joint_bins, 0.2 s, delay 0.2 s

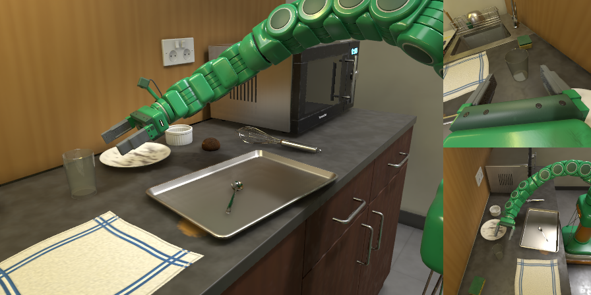R joints -49 18 29 15 52 17 64, 779 455 109, 24 90 -36, 97 -25 0, 94. Camera 68 906 374, 61 -72 -33, -77 -64 -2

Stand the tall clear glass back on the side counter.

done
